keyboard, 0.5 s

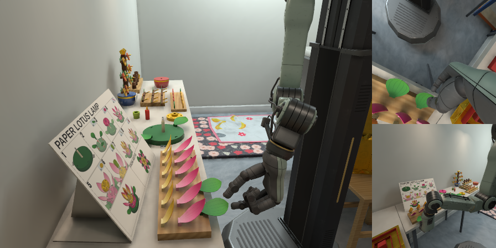R 122 456 587, -85 52 -5, 52 84 -12, 7, tips 19 37 149, 21 75 151, 8 52 89, -13 49 79. Base. Camera 517, 0 38 92, 100 0 0

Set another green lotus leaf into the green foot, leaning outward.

> a15 f12 s2 x7 thumb -1 5 0 index 0 -7 0
